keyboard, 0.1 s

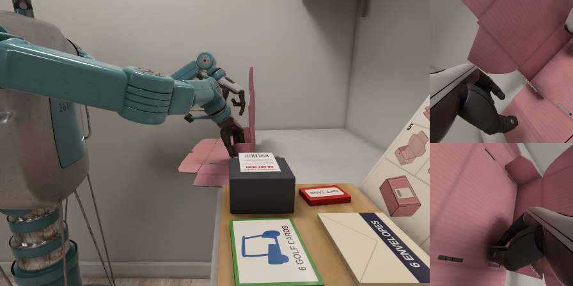R 59 283 788, 16 93 -33, 61 17 77, 0, tips 15 35 124, 18 46 122, 6 45 63. L 68 186 1042, 2 100 -1, -95 3 30, 22, tips 15 -21 124, 15 -73 125, 6 -43 74. Base. Camera 1118, -1 28 96, 100 4 0

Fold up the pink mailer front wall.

L> d1 f18 w1 j1 x3 thumb 0 3 1 index 0 -3 1 middle 0 0 2
